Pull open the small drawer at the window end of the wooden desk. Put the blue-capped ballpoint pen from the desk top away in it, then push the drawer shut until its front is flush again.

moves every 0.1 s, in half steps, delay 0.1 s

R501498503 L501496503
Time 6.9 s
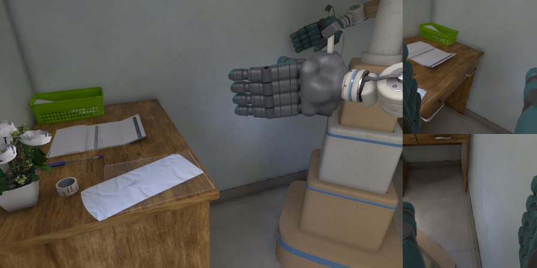C526 R625542580414549485481495598156t500404681i543593684m514593684r486593684l457593684e748477553 L534538401429507571568478570157t500597680i543407683m514407683r486407683l457407683e636474371

hold
L499498502496500502500
L496500502491500506500
L492500505486498508500
L489500507481498512500
L486500508476498516500
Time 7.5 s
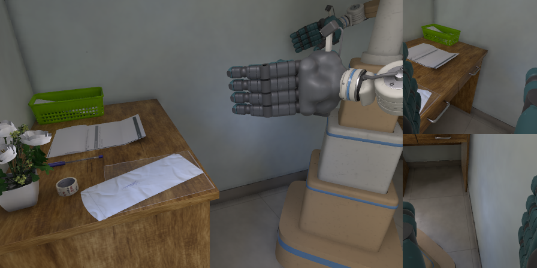C526 R625542580414549485480495598156t500404681i543593684m514593684r486593684l457593684e748477554 L532538401429509569568486572157t500597680i543407683m514407683r486407683l457407683e636474371

L482500510471498517500
L480500509465496519500
L480500509461498521500
L479500511458498523500
L477500512452500525500
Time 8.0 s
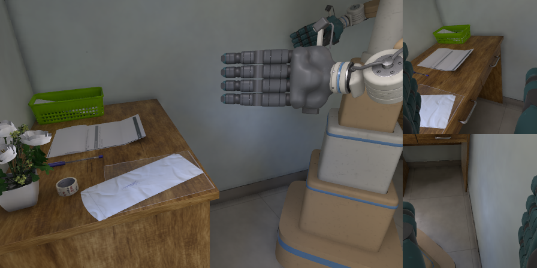C526 R625542580414549485480495598156t500404681i543593684m514593684r486593684l457593684e748477554 L527539403425516564566522572157t500597680i543407683m514407683r486407683l457407683e637473370

L479500511447500526500
L479498511444502527500
L481496512442504526500
L483494513442504526500
L486494512441506525500
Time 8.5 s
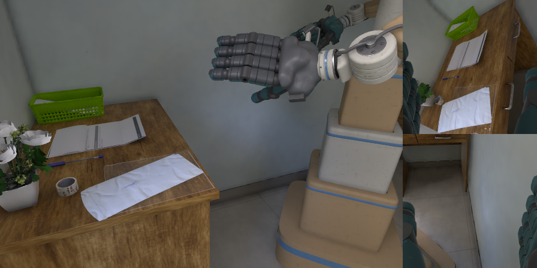C526 R625542580414549485480495598156t500404681i543593684m514593684r486593684l457593684e748477554 L521540406421527554555569546157t500597680i543407683m514407683r486407683l457407683e638471368

L487494511437508523500
L489492510437510523500
L492490509438510521500
L495490509437512518500
L498488508439512516500
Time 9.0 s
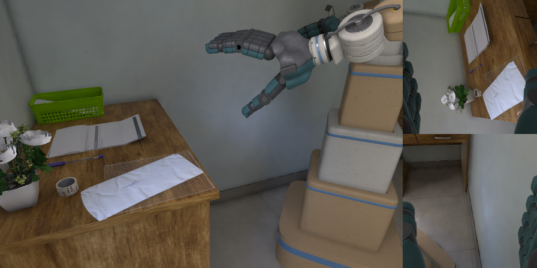C526 R625542580414549485480495598156t500404681i543593684m514593684r486593684l457593684e748477554 L518539408418539542539592493157t500597680i543407683m514407683r486407683l457407683e640468366

L500486507442512514500
L503486507446514512500
L506486506449514511500
L506488506453514509500
L506488506456512506500
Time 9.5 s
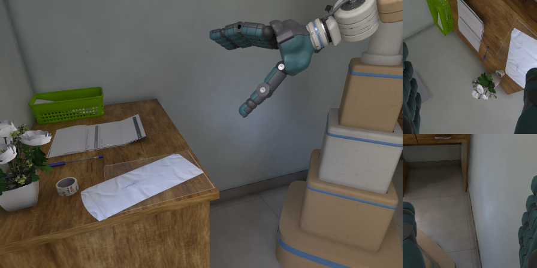C526 R625542580414549485480495598156t500404681i543593684m514593684r486593684l457593684e748477554 L518536409417547529524578442157t500597680i543407683m514407683r486407683l457407683e641466365

L507488504462512505500
L507488504467510504500
L505488503473510502500
L505490503479508504500
L505492503485506502500
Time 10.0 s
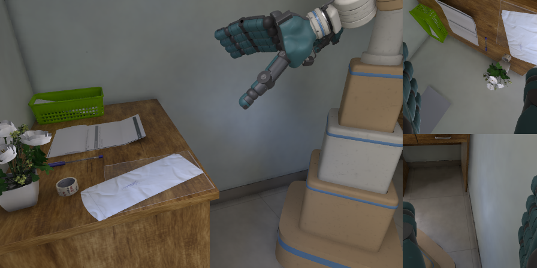C526 R625542580414549485480495598156t500404681i543593684m514593684r486593684l457593684e748477553 L520534410418552521514556418157t500597680i543407683m514407683r486407683l457407683e642464364

L505494503490504501500
hold
hold
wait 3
L501494503
hold
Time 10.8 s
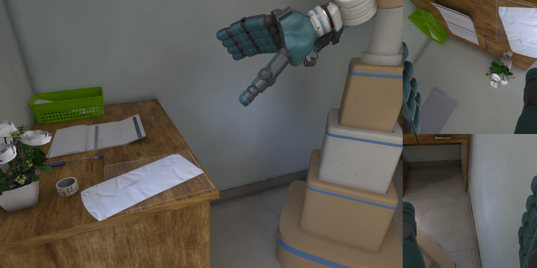C526 R625542580414549485480495598156t500404681i543593684m514593684r486593684l457593684e748477553 L520533410418553520512551415157t500597680i543407683m514407683r486407683l457407683e642464364

hold
hold
L501494505492502502500t500494500i500506500m500506500r500506500l500506500
L498494508482504503500t500489500i500511500m500511500r500511500l500511500
L493492512472508504500t500488500i500512500m500512500r500512500l500512500
L489490514461512507500t500490500i500511500m500511500r500511500l500511500
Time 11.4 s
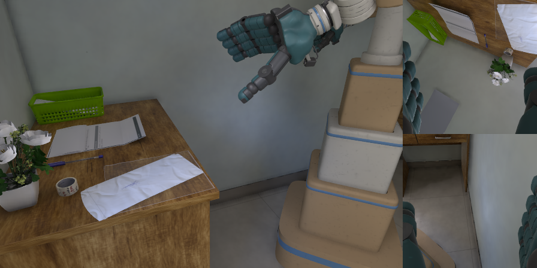C526 R625542580414549485480495598156t500404681i543593684m514593684r486593684l457593684e748477553 L520533410417553518510546412153t500592681i543413684m514413684r486413684l457413684e642465364

L486492515449514507500t500490499i500511500m500511500r500511500l500511500
L483492516442516507500t500490500i500511500m500511500r500511500l500511500
L482490517438518507500t500490500i500511500m500511500r500511500l500511500
L482490517437518504500t500490500i500511500m500511500r500511500l500511500
L482490517436518501500t500490500i500511500m500511500r500511500l500511500
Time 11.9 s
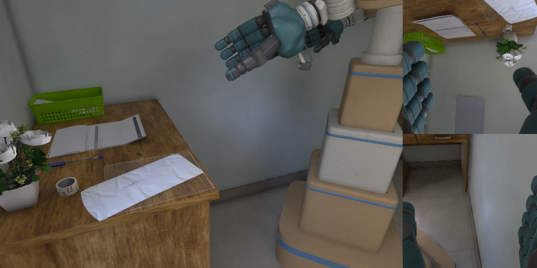C526 R625542580414549485480495598156t500404681i543593684m514593684r486593684l457593684e748477553 L516531414416554503495499400121t500577681i543430684m514430684r486430684l457430684e642476373

L482488517436520501500t500490500i500511500m500511500r500511500l500511500
L482488517437520499500t500490500i500511500m500511500r500511500l500511500
L480488518437518499500t500490500i500511500m500511500r500511500l500511500
L480486518437516497500t500490500i500511500m500511500r500511500l500511500
L482486517435516496500t500490500i500512500m500512500r500512500l500512500
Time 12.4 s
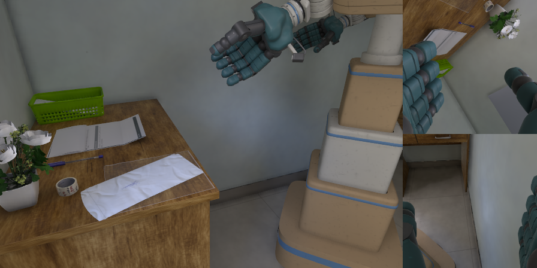C526 R625542580414549485481495598156t500404681i543593684m514593684r486593684l457593684e748477553 L511529417415551489480448417094t500565681i543445684m514445684r486445684l457445684e639489388

L484484518436518494500t500490500i500512500m500512500r500512500l500512500
L484486518439516493500t500489500i500512500m500512500r500512500l500512500
L485486517446514493500t500489499i500513499m500513499r500513499l500513499
L487488513455512494500t500489499i500513499m500513499r500513499l500513499
R501498498 L492490509468508495500t500488500i500511500m500511500r500511500l500511500
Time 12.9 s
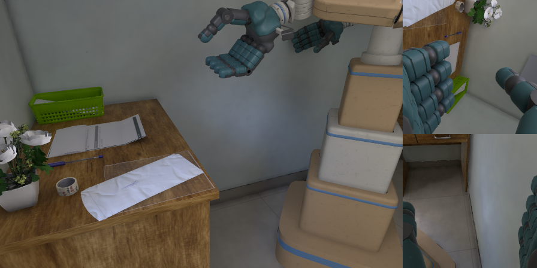C526 R625542580414549485481495598156t500404681i543593684m514593684r486593684l457593684e748477553 L505525422415544472465412469060t500550681i543465684m514465684r486465684l457465684e636498405

L497492505480506497500t500488500i500505500m500505500r500505500l500505500
L499494502491502499500t500488500i500503500m500503500r500503500l500503500
L500496500497500501500t500487500
Lt500497499i500502500m500502500r500502500l500502500
Lt500489497i500506499m500506499r500506499l500506499
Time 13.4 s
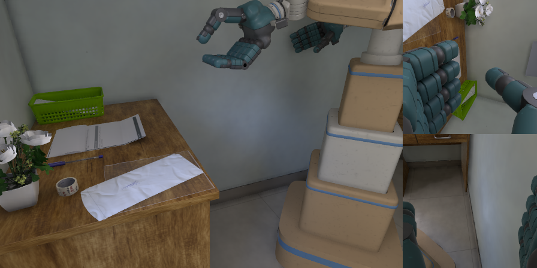C526 R625542580414549485480495598156t500404681i543593684m514593684r486593684l457593684e748477553 L504524424414541468461409487037t500537681i543474684m514474684r486474684l457474684e635500409

Lt500495500i500501500m500501500r500501500l500501500
Lt500493498i500502499m500502499r500502499l500502499
L504496498t500485495i500505498m500505498r500505498l500505498
L505496496t500500501i500499500m500499500r500499500l500499500
Li500497501m500497501r500497501l500497501
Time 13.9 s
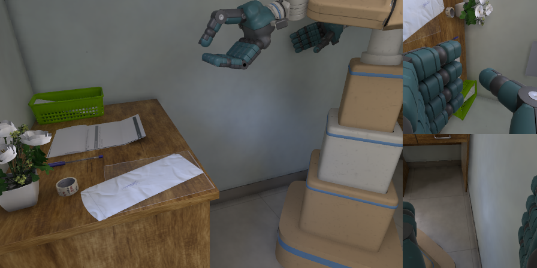C526 R625542580414549485480495598156t500404681i543593684m514593684r486593684l457593684e748477553 L504524424414541468462409487020t500525678i543479682m514479682r486479682l457479682e635500409

hold
hold
R503500499 L500500500
R503504499e500506500 L503504499t500501500e500506500
R503510499e502514501 L503510499e501514498
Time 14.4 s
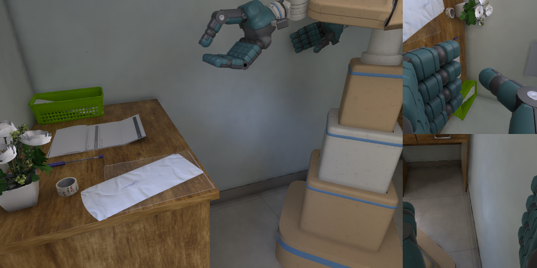C526 R625542580414549485480495598156t500404681i543593684m514593684r486593684l457593684e748477553 L504524423414541468462409487025t500527680i543476683m514476683r486476683l457476683e635500409

R503518499e502520501 L503518499e501522498
R503524499e500528500 L501524498e498528499
R500530500e500534500 L503530499e500534500
R500536500e500540500 L502536501e500538500
R503542499e498542499 L502542501e502540501
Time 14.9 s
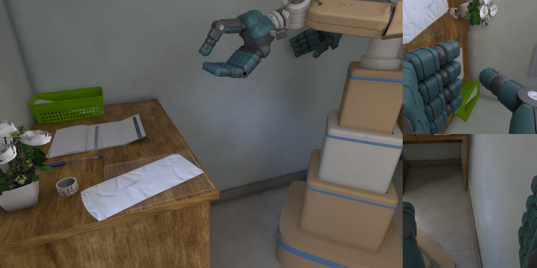C526 R625549580414549485480495598156t500404681i543593684m514593684r486593684l457593684e748484553 L504531423414541468462409486026t500528680i543476683m514476683r486476683l457476683e635506409

R503550499e495546497 L501548498e501542503
R501546498e497544498 L501544498e502542501
R501542498e498542499 L503540499e500542500
R503538499e502540501 L503538499i500499500m500499500r500499500l500499500e501540498
R503538499e502540501 L503538499e501540498
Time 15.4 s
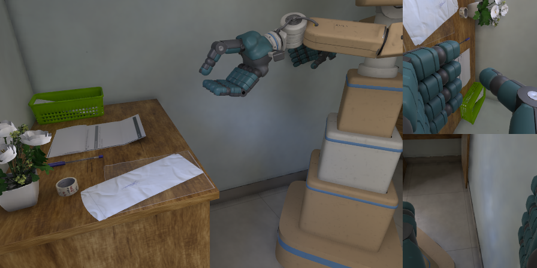C526 R625562580414549485480496598156t500404681i543593684m514593684r486593684l457593684e747496553 L504543423414541468462409486026t500528680i543476683m514476683r486476683l457476683e635518409

R502536501e502540501 L503536499e499540497
R502538501e500540500 L503538499e500542500
R503538499e502540501 L501538498e498540499
R503538499e500540500 L500538500e498540499
R501538498e500540500 L502536501e498540499
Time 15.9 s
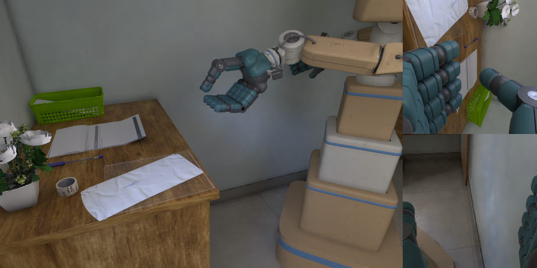C526 R625572580414549485481495598156t500404681i543593684m514593684r486593684l457593684e747507553 L504554423414541468462409486027t500528680i543476683m514476683r486476683l457476683e636529409

R501540498e500542500 L503540499e500540500
R501538498e500540500 L503538499e501540498
R502536501e501538503 L501536498e499540497
R502536501e501538503 L501536498e499540497
R503540499e500540500 L503540499e500540500
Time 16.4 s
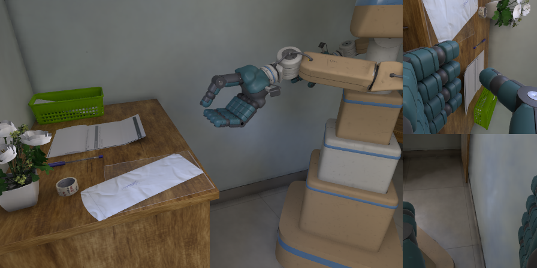C526 R625583580414549485480495598156t500404681i543593684m514593684r486593684l457593684e747518553 L504565423414541468462409487027t500528680i543476683m514476683r486476683l457476683e635540409

R501540498e500540500 L502538501e500540500
R501538498e500540500 L502536501e498540499
R503536499e501538503 L501536498e499540497
R503538499e499538502 L501540498e499540497
R503538499e499540502 L503538499e501540498
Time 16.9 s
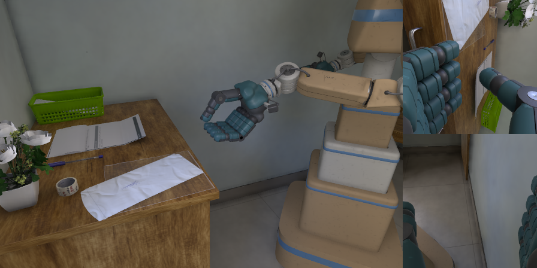C526 R625594580414549485480495598156t500404681i543593684m514593684r486593684l457593684e747528553 L504576423414541468462409487027t500528680i543476683m514476683r486476683l457476683e635551409

R500540500e499540502 L502538501e500540500
R502538501e499538502 L503538499e499540497
R503540499e499538502 L503538499e499540497
R503540499e500540500 L503538499e499540497
R501538498e499540502 L500538500e498540499
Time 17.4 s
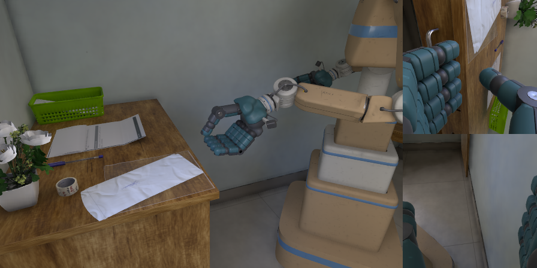C526 R625607580414549485480496598156t500404681i543593684m514593684r486593684l457593684e747539553 L504589423414541468461409487027t500528680i543476683m514476683r486476683l457476683e635562409

R501538498e499538502 L500538500e498540499
R501536498e501538503 L503536499e499540497
R502538501e501538503 L503536499e499540497
R502538501e501538503 L501538498e499540497
R503540499e499538502 L501540498e499540497
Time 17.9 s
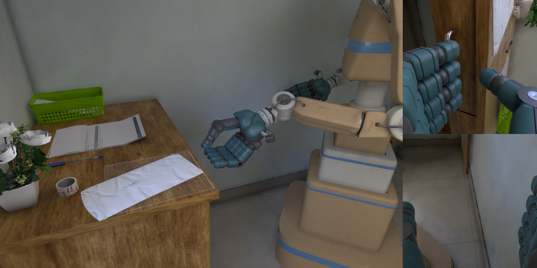C526 R625618580414550485480495598156t500404681i543593684m514593684r486593684l457593684e746550554 L504600423414541468462409486027t500528680i543476683m514476683r486476683l457476683e635573408

R501538498e499538502 L503538499e499540497
R500540500e499538502 L503538499e499540497
R500538500e498538503 L500538500e498540496
R502534501e501534505 L500534500e496540495
R502526501e505530508 L500526500e495538492
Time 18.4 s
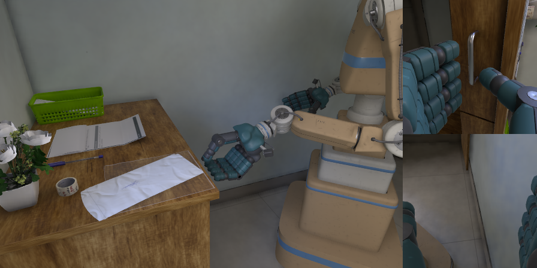C526 R625629580414549485480496598156t500404681i543593684m514593684r486593684l457593684e746560554 L504611423414541468462409486027t500528680i543476683m514476683r486476683l457476683e635584408

R501520498e504522505 L503518499e497528493
R501512498e499514502 L502510501e499516497
L500504500e500506500
hold
hold
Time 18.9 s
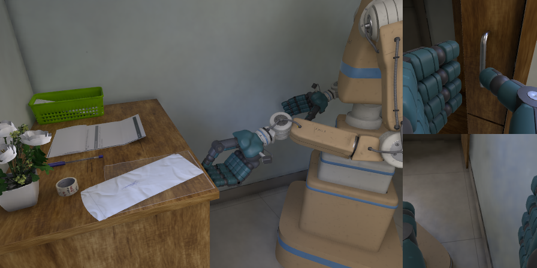C526 R625634580414549485480495598156t500404681i543593684m514593684r486593684l457593684e747565555 L504616423414541468462409487027t500528680i543476683m514476683r486476683l457476683e634591407

hold
R500500500 L495496497
L486490492
L473488486
L465490484
L464498485502502501500
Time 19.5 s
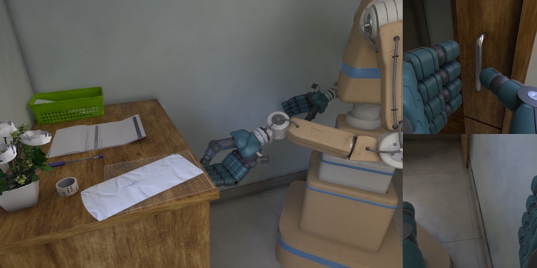C526 R625634580414549485480495598156t500404681i543593684m514593684r486593684l457593684e747566555 L501615422414541468462409487027t500528680i543475683m514475683r486475683l457475683e630590404

L468504487
L474506489
L481504493
L490502497
hold
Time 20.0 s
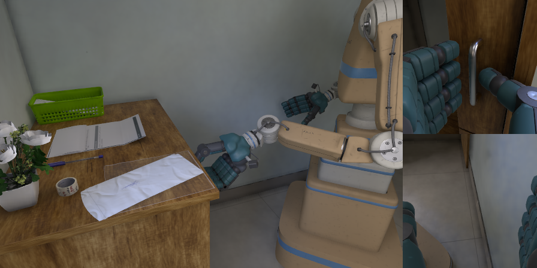C526 R625634580414549485480495598156t500404681i543593684m514593684r486593684l457593684e747566555 L493616419414540469462409486025t500526680i543476683m514476683r486476683l457476683e623588400

Lt500497501i500505500m500505500r500505500l500505500
hold
L498496499t500497501
Lt500497500i500505500m500505500r500505500l500505500
Lt500496500
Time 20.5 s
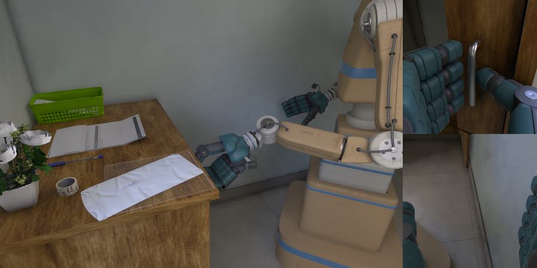C526 R625634580414549485480495598156t500404681i543593684m514593684r486593684l457593684e747566555 L492616418414540469463408486018t500523680i543479683m514479683r486479683l457479683e622588400

Lt500496500i500505500m500505500r500505500l500505500
Lt500500501i500505500m500505500r500505500l500505500
R503498499 Lt500502500i500505500m500505500r500505500l500505500
Lt500502500i500505500m500505500r500505500l500505500
Li500505500m500505500r500505500l500505500
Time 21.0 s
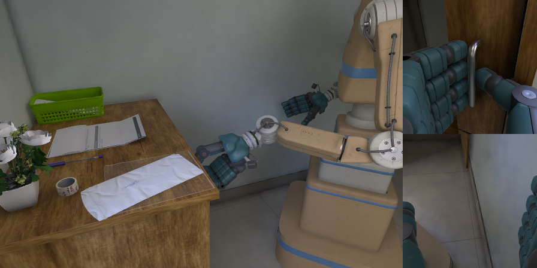C526 R625634580414549485480495598156t500404681i543593684m514593684r486593684l457593684e747566555 L492616418414540469462409486008t500520680i543487683m514487683r486487683l457487683e622588400

Lt500501500i500501500m500501500r500501500l500501500
Lt500494498i500501499m500501499r500501499l500501499
Lt500483493i500505497m500505497r500505497l500505497
Lt500473487i500510495m500510495r500510495l500510495
L504498500t500474486i500510495m500510495r500510495l500510495
L514498504t500475488i500510496m500510496r500510496l500510496
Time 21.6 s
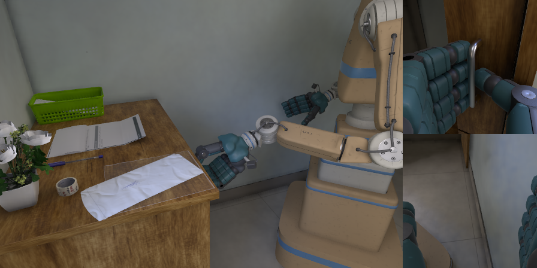C526 R625634580414550485480495598156t500404681i543593684m514593684r486593684l457593684e747565555 L492616418414540469462409486001t500518679i543491682m514491682r486491682l457491682e621588400

L522498506501502498500t500477489
L528498508501506498500
L533498511503506499500
L539498512503506499500
L543498514503508499500
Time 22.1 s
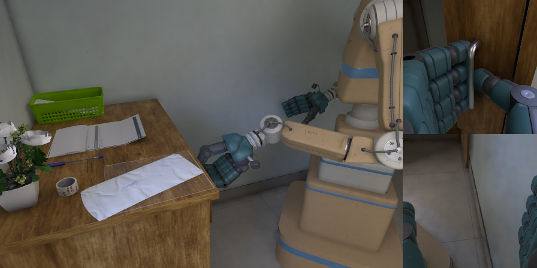C526 R625634580414550485480495598156t500404681i543593684m514593684r486593684l457593684e747565555 L495616420413542473461409486000t500515677i543493682m514493682r486493682l457493682e625587399

L547498515505510499500
L552498518508510498500i500510495m500510495r500510495l500510495
L559498519510512499500
L565498521510514499500
L568498523513516498500t500481492i500511495m500511495r500512495l500512495
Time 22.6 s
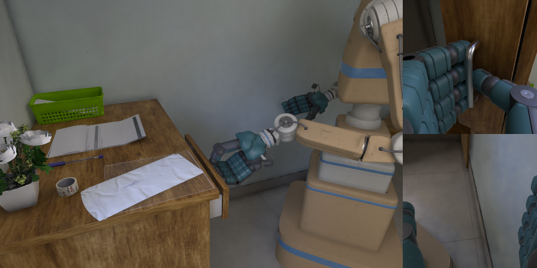C526 R625634580414550485480495598156t500404681i543593684m514593684r486593684l457593684e747565555 L507616424412543480459410487000t500513676i543492682m514492682r486492682l457492683e637586398

L573498523515518498500
L576500525517518499500t500483493i500512494m500510495r500513494l500513494
L576500525521522501500
L574498524521522501500i500513493l500512494
L568498523521522501500
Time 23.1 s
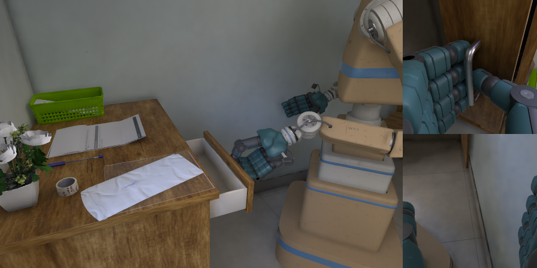C526 R625634580414549485480495598156t500404681i543593684m514593684r486593684l457593684e747565555 L522616429412546489455412487000t500513676i543491683m514491683r486491683l457491683e657582401

L563498524521520501500t500480491l500514493
L558496521518518501500
L553496521518516501500
L547496519515516502500
L541496518514514504500
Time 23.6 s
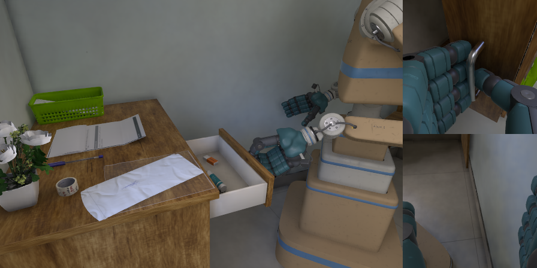C526 R625634580414549485480495598156t500404681i543593684m514593684r486593684l457593684e747566555 L539617435413549505451414484000t500516678i543491683m514491683r486491683l457491683e673574401

L536496517512512503500t500477489i500511495r500512495l500512495
L531496514511512502500
L525494513510512503500
L519494511
L514494508507510504500
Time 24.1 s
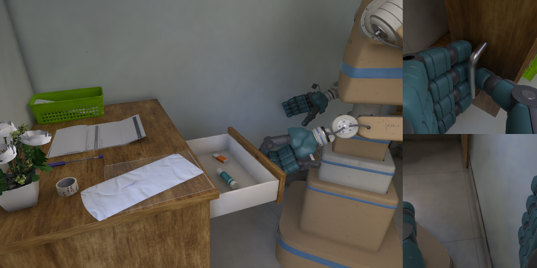C526 R625634580414549485480495598156t500404681i543593684m514593684r486593684l457593684e747566555 L548617438414549512450415483000t500518679i543492682m514492682r486491683l457492682e682569403

hold
hold
Lt500475488l500510495
hold
L503494507t500487495i500506498m500505498r500506498l500505498
L506494506t500501500i500501500m500501500r500501500l500501500
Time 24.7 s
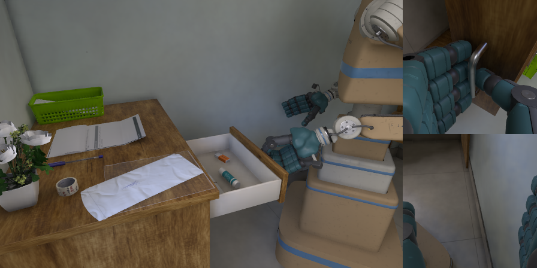C526 R625634580414549485480495598156t500404681i543593684m514593684r486593684l457593684e747566555 L549617438414549514449416482000t500518679i543491683m514492682r486491683l457492682e683568403

L508494507i500499500m500499500r500499500l500499500
L509494508t500502500i500498500m500498500r500498500l500498500
L508494507t500501499i500498499m500498499r500498499l500498499
L507498504t500501499i500497499m500497499r500497499l500497499
L506500501t500508500i500488500m500488500r500487500l500488500
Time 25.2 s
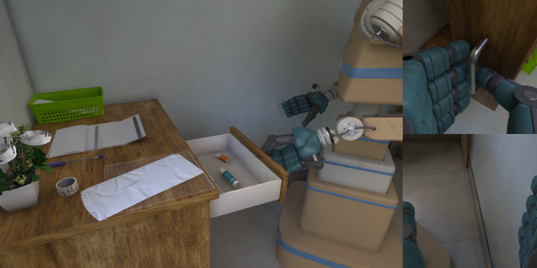C526 R625634580414549485480495598156t500404681i543593684m514593684r486593684l457593684e747566555 L551616439413547517450415482008t500522680i543489683m514489683r486489683l457489683e684567403

L507500500t500511500i500486501m500486501r500486501l500486501
L512494500t500512500
L520486498t500506500
L521478508507500497500t500500501i500498500m500498500r500498500l500498500
L514472532520504491500t500496500i500499500m500499500r500499500l500499500
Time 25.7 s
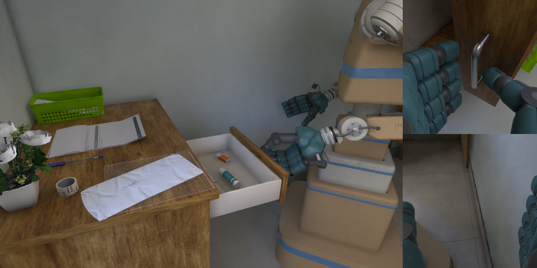C526 R625634580414549485480495598156t500404681i543593684m514593684r486593684l457593684e747566555 L554615440413547517450415482033t500533680i543475683m514475683r486475683l457475683e688564405

L497470559532506486500t500504500i500492500m500492500r500492500l500492500
L481470582541508483500t500510500i500486500m500486500r500486500l500486500
L470470599547510480500t500516500i500482500m500482500r500482500l500482500
L467468609550512479500t500516500i500484500m500484500r500484500l500484500
L465466612547512477500
